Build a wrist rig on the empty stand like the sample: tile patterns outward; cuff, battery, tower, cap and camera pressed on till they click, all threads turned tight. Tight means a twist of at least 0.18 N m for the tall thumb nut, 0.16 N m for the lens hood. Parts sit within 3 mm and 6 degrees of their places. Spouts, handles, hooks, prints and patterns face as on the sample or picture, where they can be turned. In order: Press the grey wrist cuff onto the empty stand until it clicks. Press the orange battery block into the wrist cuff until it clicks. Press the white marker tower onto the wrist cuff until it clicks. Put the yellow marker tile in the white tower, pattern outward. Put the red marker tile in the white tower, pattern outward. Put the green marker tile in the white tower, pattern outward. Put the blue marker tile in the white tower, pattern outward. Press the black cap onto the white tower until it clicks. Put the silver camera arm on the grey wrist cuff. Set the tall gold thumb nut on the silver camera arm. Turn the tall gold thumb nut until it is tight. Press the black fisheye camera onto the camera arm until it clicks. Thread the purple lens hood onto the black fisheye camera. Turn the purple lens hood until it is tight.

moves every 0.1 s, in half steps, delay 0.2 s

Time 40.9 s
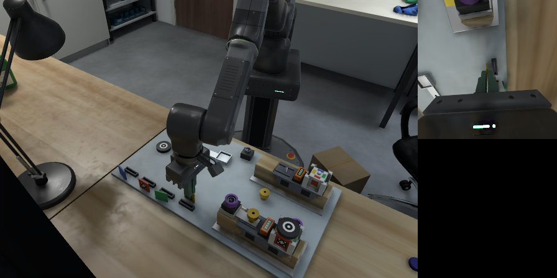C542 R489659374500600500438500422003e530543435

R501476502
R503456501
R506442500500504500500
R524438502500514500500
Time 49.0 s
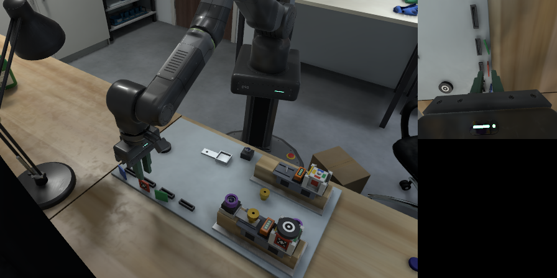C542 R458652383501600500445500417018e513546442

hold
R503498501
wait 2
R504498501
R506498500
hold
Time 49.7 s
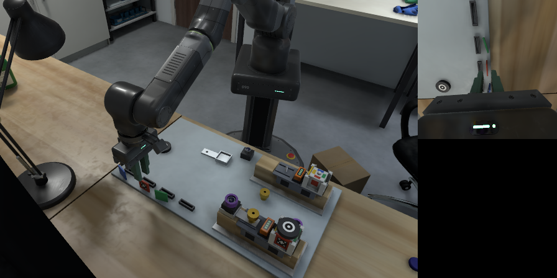C542 R458652383500600500445500416018e513546441

hold
hold
R501506502
R499514504500502500500
R499524504500504500500
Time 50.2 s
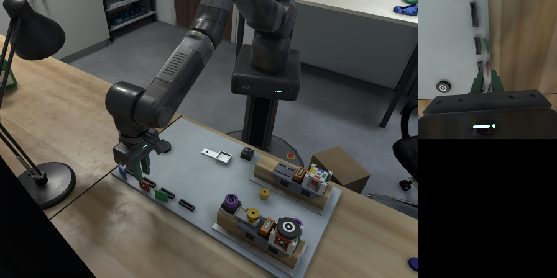C542 R459653383500600500445500416018e513547441

R499528503
R501524502
R503514501
R503504501
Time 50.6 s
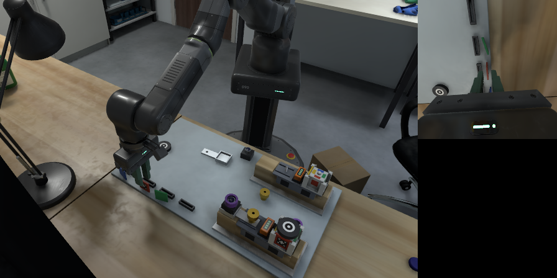C542 R458658383500600500444501417018e512550440

R503500501
R501498502500502500497
hold
hold
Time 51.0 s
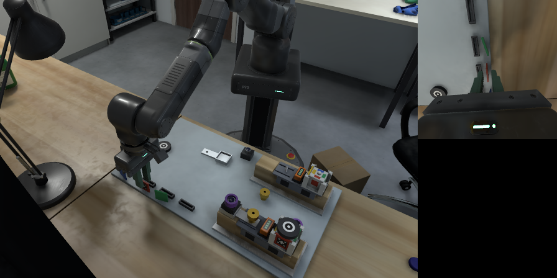C542 R458659383500600500443500417018e512550440

R503498501498500501497
hold
R503498501501498502497
hold
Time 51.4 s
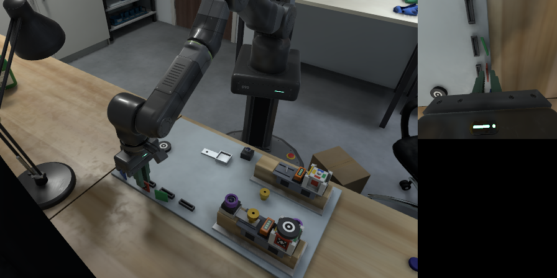C542 R458659383500600500443500418012e512550440

R503498501500500500497
hold
hold
hold
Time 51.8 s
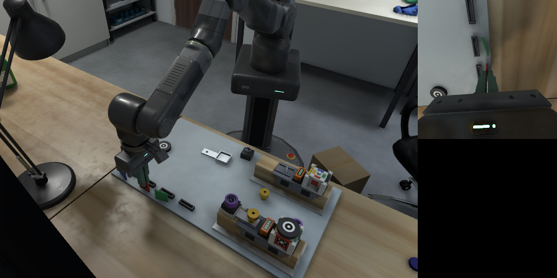C542 R458659383500600500443500418003e512550440

hold
R503486501
R503472501
R503454501
R508442499
R531440497
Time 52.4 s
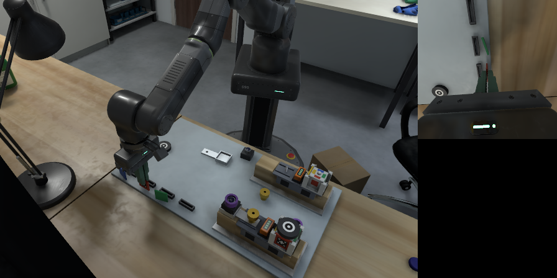C542 R458656383500600500443500418003e513547441

R558450496
R588462491
R610472488
R619478489
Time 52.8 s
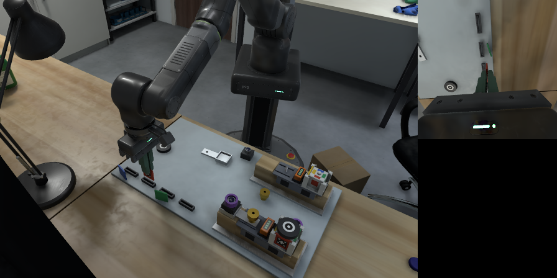C542 R467644382500600500443500418003e520537443

R622480490
R622482490
R621482488
R619480489
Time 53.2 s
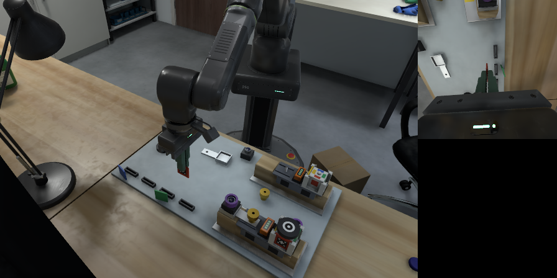C542 R492640379500600500443500418003e535528445

R619480489
R619480489
R622480490500502500500
R621480488
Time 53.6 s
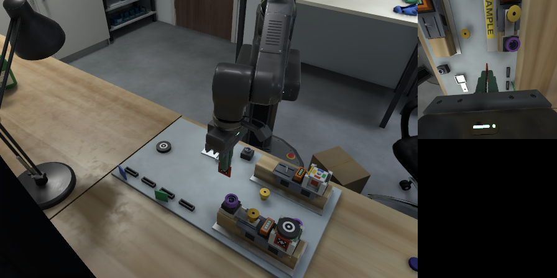C542 R515636377499600500443500418003e546524446

R619482489
R617482489
R617482489
R607488491
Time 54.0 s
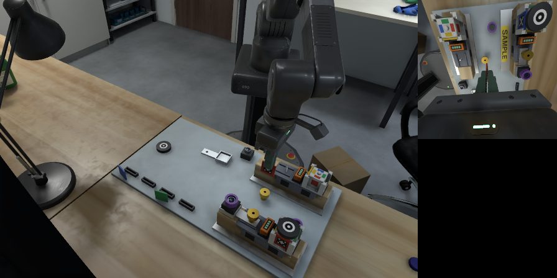C542 R544632374499600500442500418003e563520448

R589498493
R556506497
R527508499
R508506499499500498500
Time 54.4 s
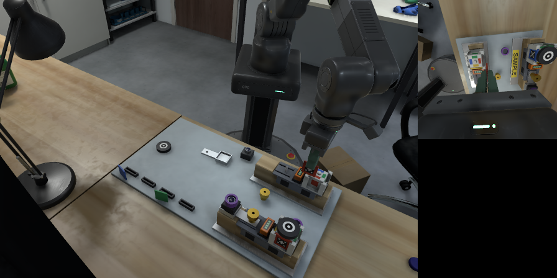C542 R566631372499600500443500418003e573521448

hold
R499498503
hold
hold
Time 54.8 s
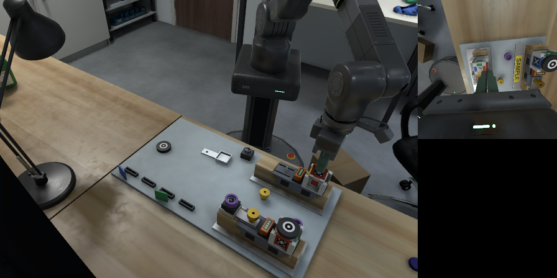C542 R568632371500600500442500418003e573521448

hold
R497498503
hold
R496498501
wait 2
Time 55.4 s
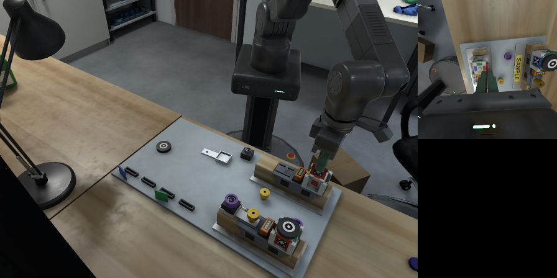C542 R568632371500600500442500418003e573521448

hold
R499504503
R501510502
R501512502
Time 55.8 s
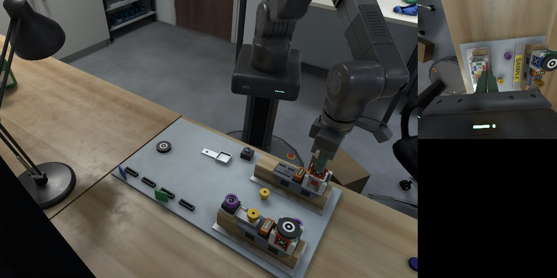C542 R567632371500600500442500418003e573521448

R501510502
hold
R501500504
R499500503
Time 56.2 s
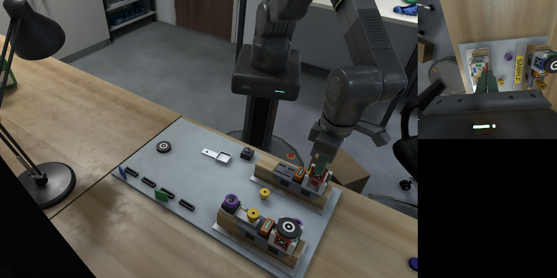C542 R568635371500600500442500418003e573522447

R494500502
R496502501
R499504503
hold
